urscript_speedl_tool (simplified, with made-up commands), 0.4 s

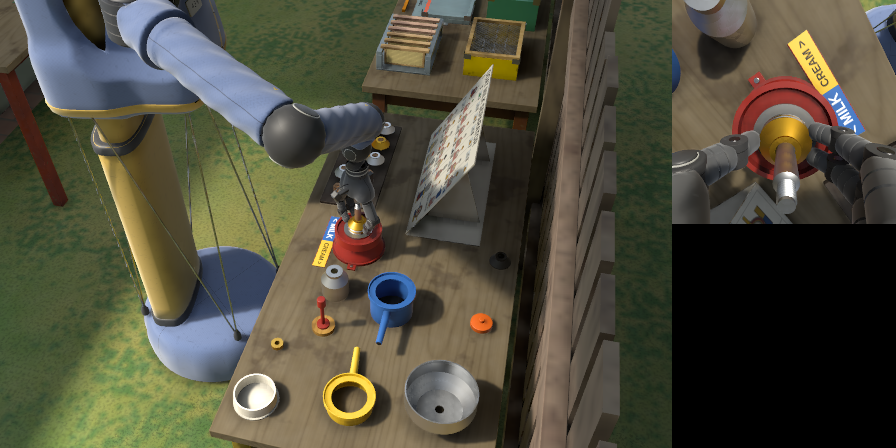R 6 1411 1424, 0 100 0, -60 0 80, 51, tips 0 -37 176, 15 36 177, -15 36 178. Base. Camera 1507, -3 71 71, 100 4 0

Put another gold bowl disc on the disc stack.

speedl(in_tool([-0.002, 0.001, -0.014, 0.00, 0.00, 0.00]), a=5)
rq_move(158)
set_thumb([0.000, -0.040, 0.008])
set_index([0.000, 0.031, 0.005])
set_middle([0.000, 0.032, 0.005])
set_base([0.000, 0.000, 0.000])
